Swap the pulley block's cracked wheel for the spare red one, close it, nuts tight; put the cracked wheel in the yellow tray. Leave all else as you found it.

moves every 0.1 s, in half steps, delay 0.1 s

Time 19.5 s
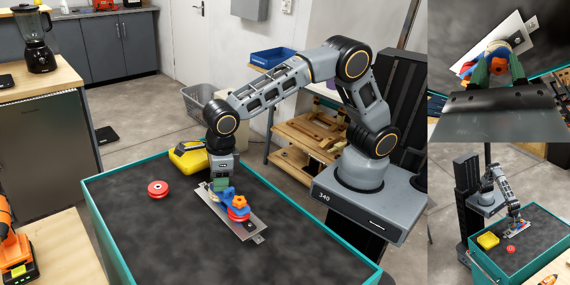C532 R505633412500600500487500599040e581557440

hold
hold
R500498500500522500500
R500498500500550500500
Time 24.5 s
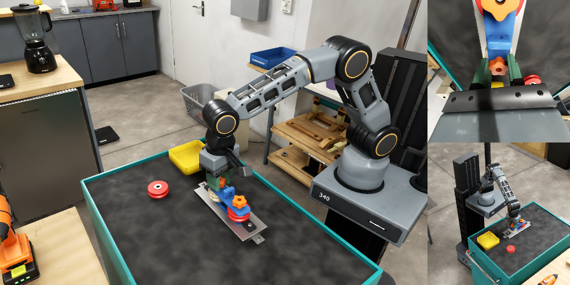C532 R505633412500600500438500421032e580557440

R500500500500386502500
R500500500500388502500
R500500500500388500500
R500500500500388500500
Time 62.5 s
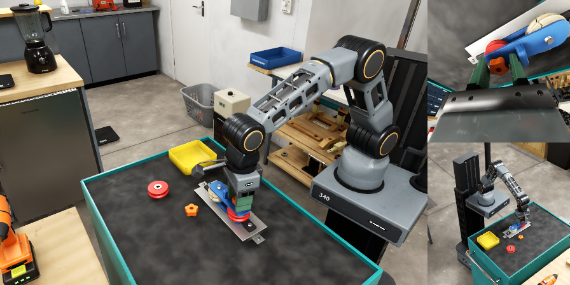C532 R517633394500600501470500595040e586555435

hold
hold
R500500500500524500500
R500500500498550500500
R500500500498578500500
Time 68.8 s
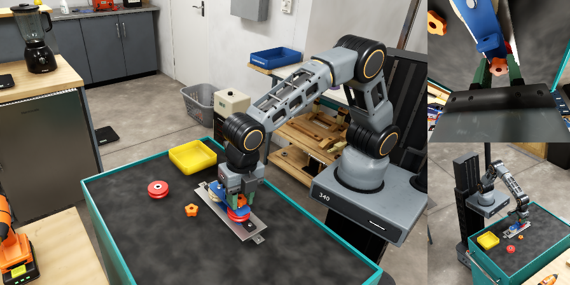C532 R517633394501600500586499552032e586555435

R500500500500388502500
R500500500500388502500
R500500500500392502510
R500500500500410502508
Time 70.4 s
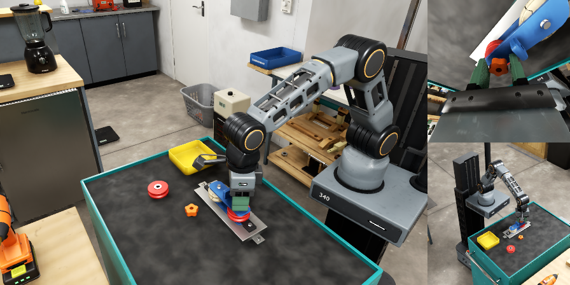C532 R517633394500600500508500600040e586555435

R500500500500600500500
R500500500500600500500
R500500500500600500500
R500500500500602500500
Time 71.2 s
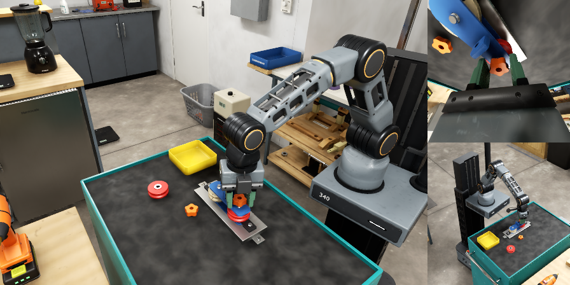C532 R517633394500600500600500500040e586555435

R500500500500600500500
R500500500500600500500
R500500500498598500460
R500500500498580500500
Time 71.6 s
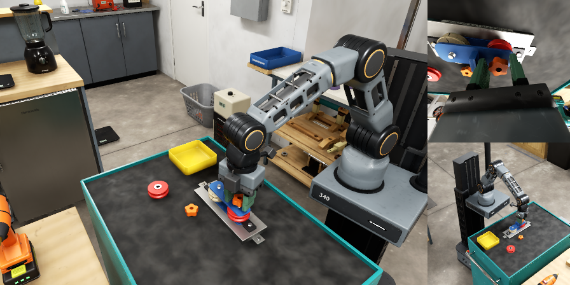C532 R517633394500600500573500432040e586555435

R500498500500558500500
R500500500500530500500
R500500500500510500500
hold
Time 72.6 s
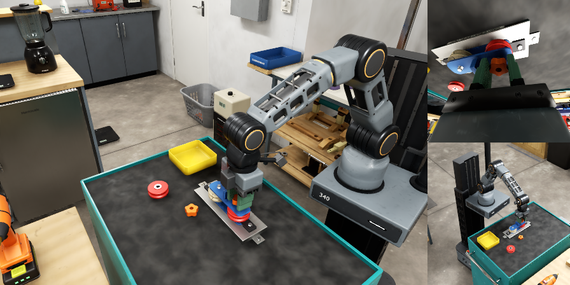C532 R517633394500600500554500416032e586555435

R500498500500406500500
R500498500502396500500
R500498500502394500500
R500496500502396500500
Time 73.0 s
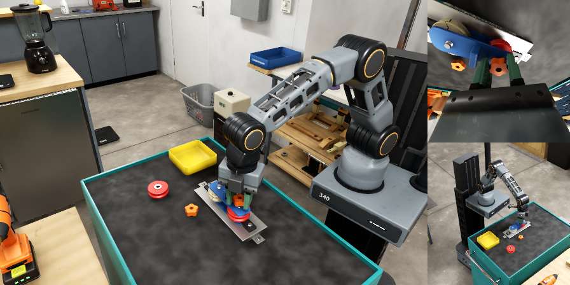C532 R517633394500600500595500470032e586555435

R500496500502396500500
R500496500502394500500
R500496500500394502500
R500496500500394502500
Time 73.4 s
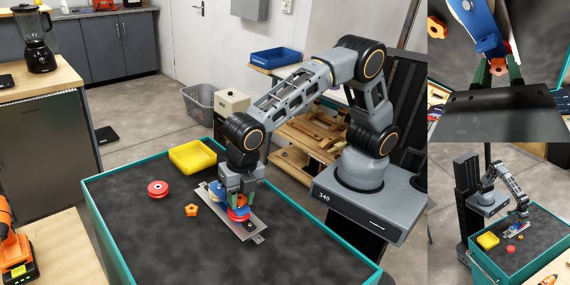C532 R517633394501600500589500546032e586555435

R500494500502394502500
R500494500500394502500
R500494500500398502500
R500494500500416502500
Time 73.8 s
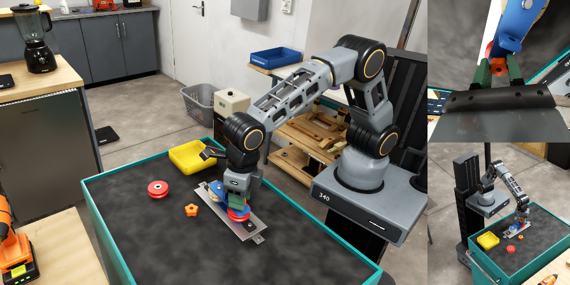C532 R517633394501600500531500595032e586555435

R500494500500440502500
R500498500500468500500
hold
hold
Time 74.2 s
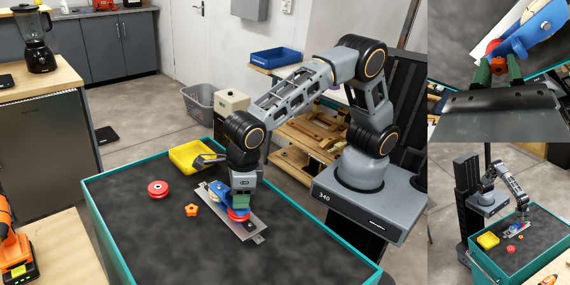C532 R517632394500600500494500600032e587554435

R500500500500500500500
R500500500
R500498500
R498484500500508500500
R492470495500522500500
R485470489500548500500
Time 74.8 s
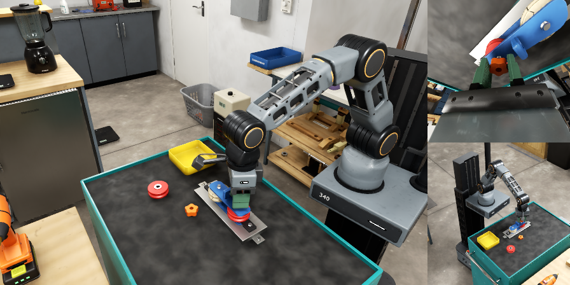C532 R517631394500600500496500600032e587554435

R477478484500572500500
R471488480500588500500
R469496480500596500500
R470504478500598500500
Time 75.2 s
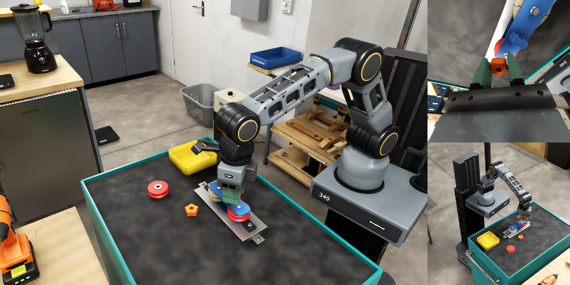C532 R512626391500600500543500590032e584557433

R471508480498600500500
R473514480498600500500
R473518482500598500500
R475524482500598500500
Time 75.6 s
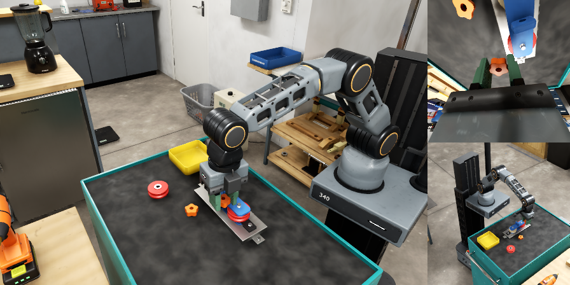C532 R506627387500600500593500538032e578562430

R479528484498600500500
R483530489498600500500
R485532491500598500500
R489534491500598500500
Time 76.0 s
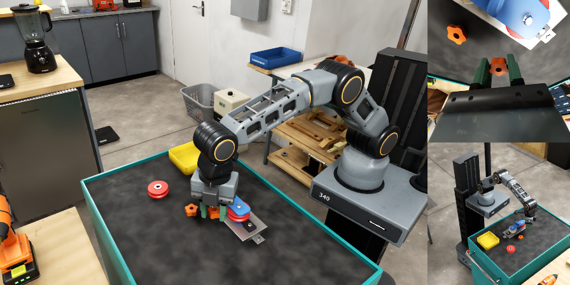C532 R501633383500600500594500466032e573568426

R492536493500596500500
R494538496498582500500
R496540498498564500500
R498536500500538500500
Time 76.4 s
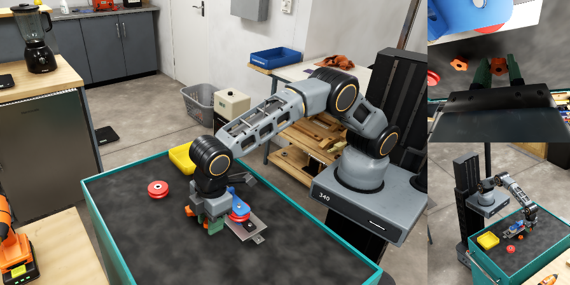C532 R500641382500600500552500414032e570572425

R498528500
R500516500
R500506500500500500500
hold
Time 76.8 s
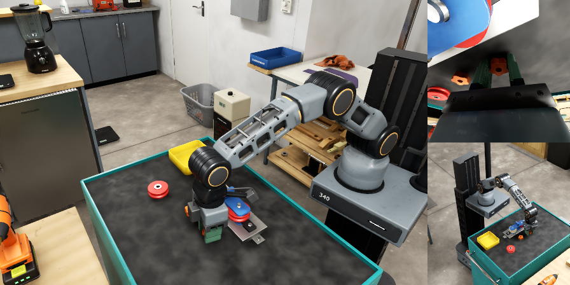C532 R499647382500600500536500407032e569573424

hold
R500502500500500500512
hold
hold
hold
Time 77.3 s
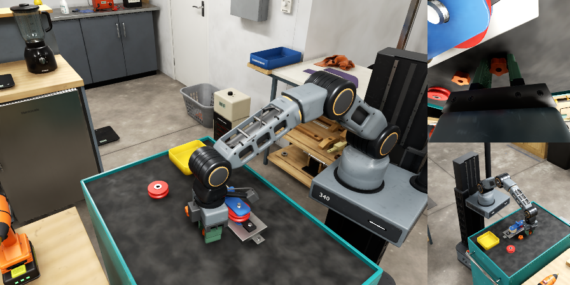C532 R499647382500600500536500407036e569573424

hold
hold
R500490500500500500490
R500472500500502500500
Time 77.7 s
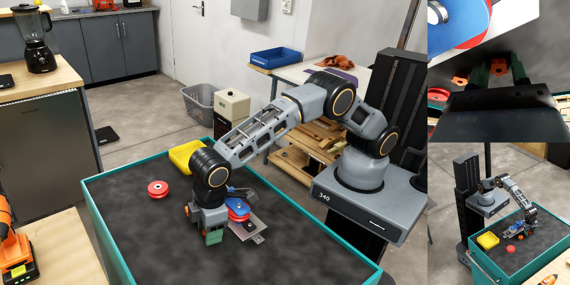C532 R499647382500600500536500407044e569573424

R502456502498522502500
R504448506494558506500
R505450510489586507500
R507458513487600507500
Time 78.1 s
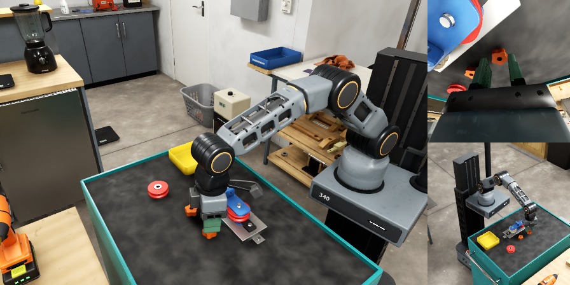C532 R500638383497600497508498400034e572570426

R507466517485604507500
R508468521482606505500
R512470523480604502500
R512472525478604502500
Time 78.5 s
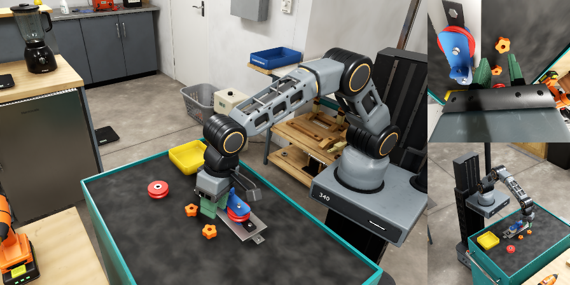C532 R501630386488599491437486424034e578561431

R514476525476604500500
R516478527472602498500
R516482529470602496500
R516486531468602496500
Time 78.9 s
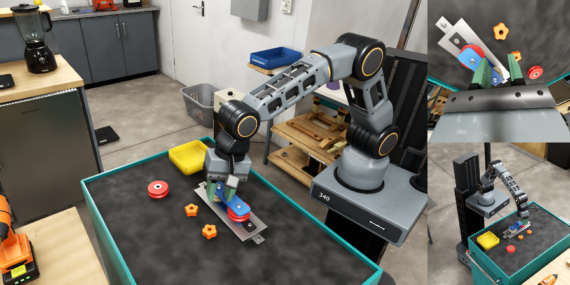C532 R505625392479597486403478492034e586554437

R516490531466600493500
R518492531465598491500
R518500531467586491500
R516512529472568494500
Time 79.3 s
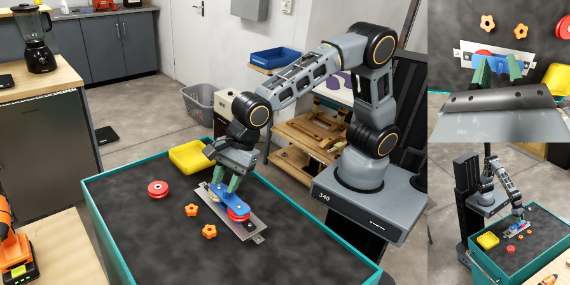C532 R508623399471594480423490564034e594549443

R510524523482544495500
R505534510492520497500
R502538502
R500536498500500500500
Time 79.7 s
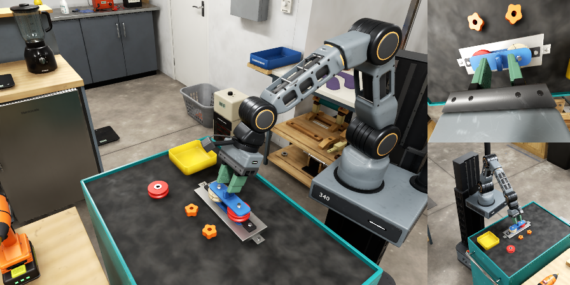C532 R510629403467592478444500583034e597547445

R500526500500500500466
R500512500
R500504500
hold
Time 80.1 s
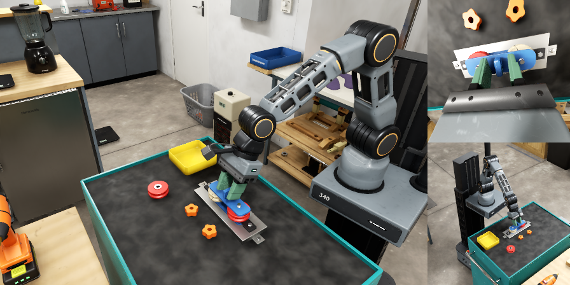C532 R510633403467592478444500583034e596548444

hold
hold
hold
hold
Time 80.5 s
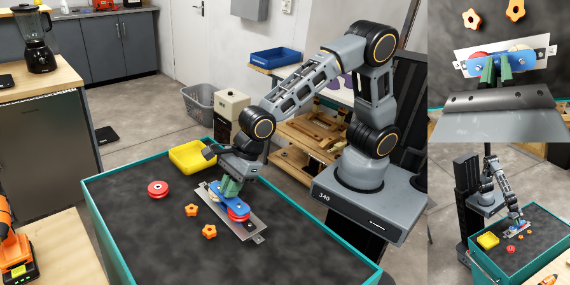C532 R510634403468592478444500583012e595548444

hold
R500486500
R500472500
R500462500
R504460502
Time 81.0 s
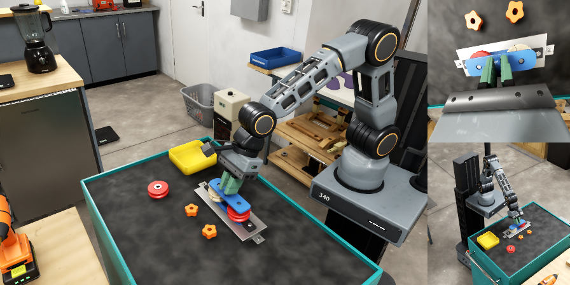C532 R510630402468592478444500583012e596548445

R513468509
R527482518
R544506529
R555528538
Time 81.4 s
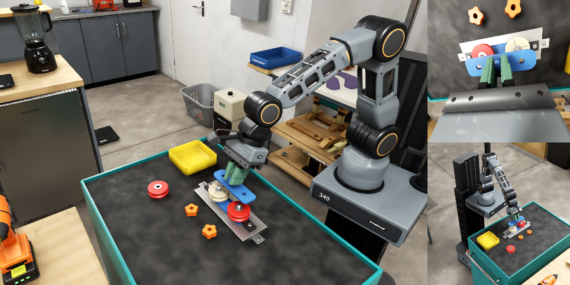C532 R514625405467592478444500583012e601546447

R557548541
R551560538
R538562527
R523556516
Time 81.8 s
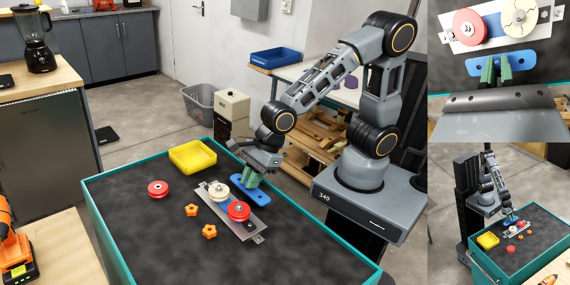C532 R526636413467592478444500583012e608544451

R510544507
R502530502
R500514500
R502504500
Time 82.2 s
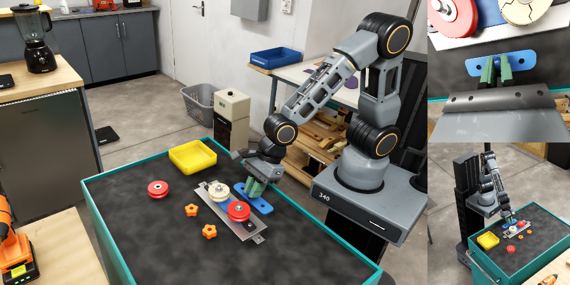C532 R528644414468592478443500582012e605545449

hold
hold
R500506500500500500522
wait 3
R500504500
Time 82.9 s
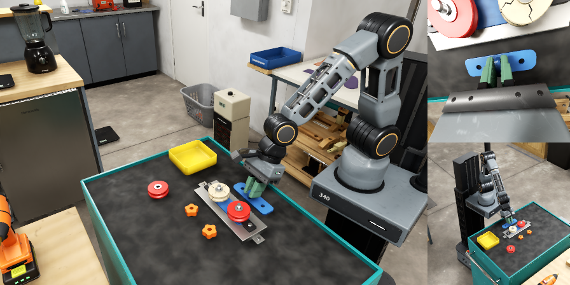C532 R528645414468592478444500583014e605545449

hold
hold
hold
R500492500
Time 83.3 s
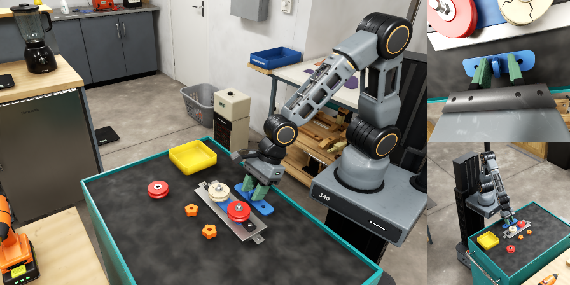C532 R528645415467592478444500583034e605545449

R500476500
R496458498500500500538
R488450497
R466450493
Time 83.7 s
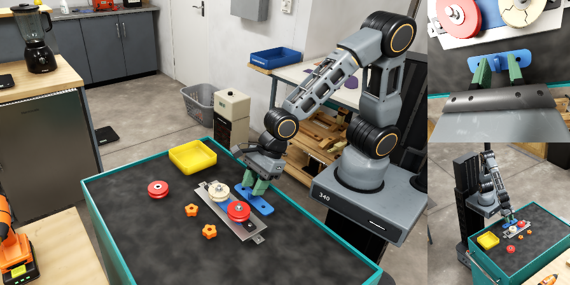C532 R527639414467592478443500583034e608544450

R439454489498498502500
R419464486
R411476483498498504500
R421494484
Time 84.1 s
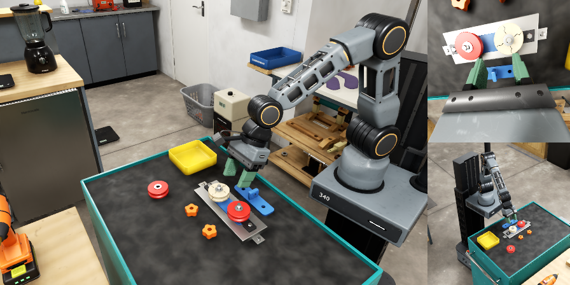C532 R513630412467591477443500582053e603545449

R439512489
R462526493500498502500
R484534497
R498534500
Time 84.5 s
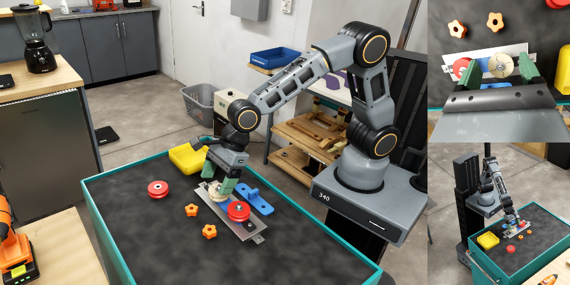C532 R502633410466591476442500581072e592549446

R502532500
R500524500500500500460
R500512500500500500460
R500504500500500500460
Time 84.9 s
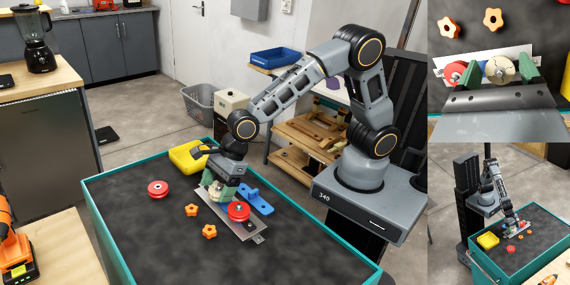C532 R502639410466591476442500581072e589551445

hold
R500500500500500500460
R500500500500500500490
R500500500500500500490
R500500500500500500490
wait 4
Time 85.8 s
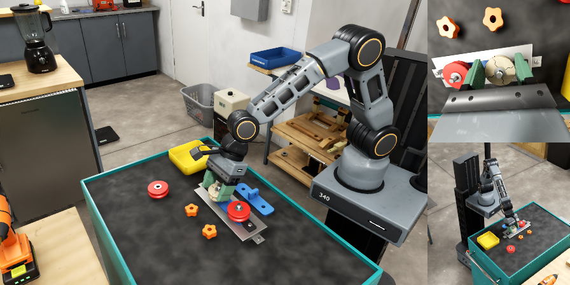C532 R502639410466591476442500581057e589551445

R500482500
R500466500
R500452500
R500450500
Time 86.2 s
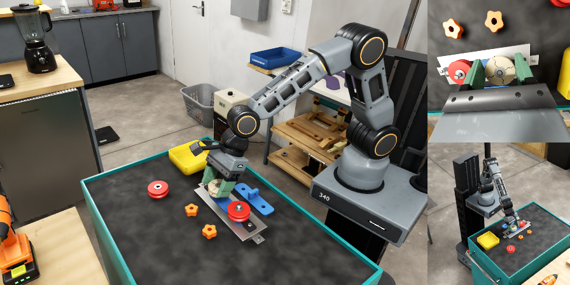C532 R502635410466591476442500581057e590550446

R500450502
R498454506
R490468521500504500500
R479482542500506500500
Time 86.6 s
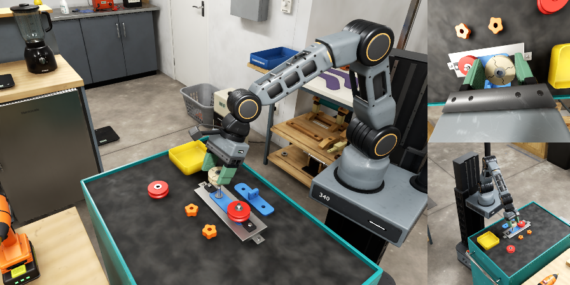C532 R502625411466591476442500581057e594548447

R469496568500512500500
R461506583500518500500
R459512591500522500500
R457518593500524500500
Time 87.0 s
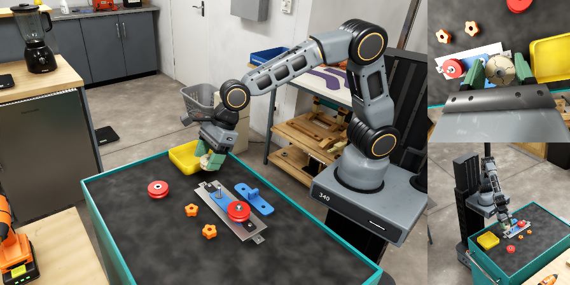C532 R495624426464591479451500587057e592549450

R457520593502524500500
R457520591502522500500
R459520587500520500500
R464522579500520500500
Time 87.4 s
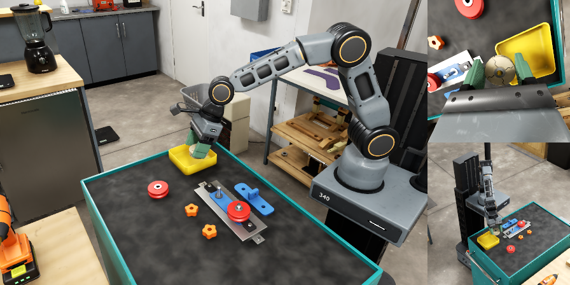C532 R486629446461591486466500594057e585552454

R473518560500516502500
R483510541500510502500
R492504519
R498502506502502500500
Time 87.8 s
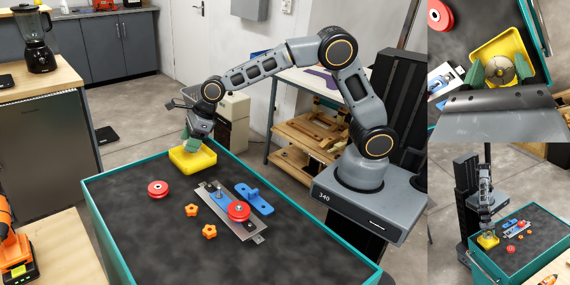C532 R481632457459591489475500597057e580555458

hold
hold
hold
R500512500
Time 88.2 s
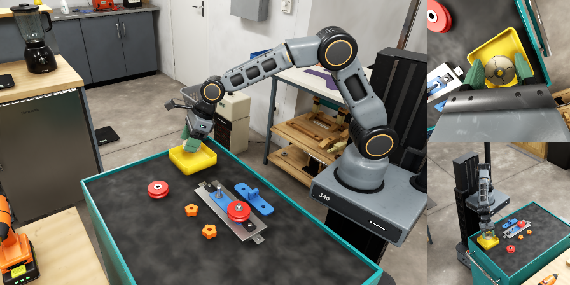C532 R481632458459591490476499597057e580555458

R500526500
R500540500
R502544500
R502542500
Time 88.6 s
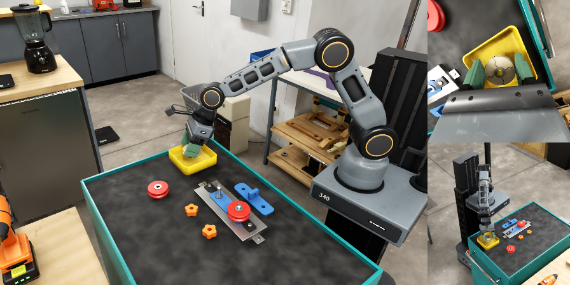C532 R481638458459591490476500597057e578556459

R500534500
R500520500
R500508500
hold
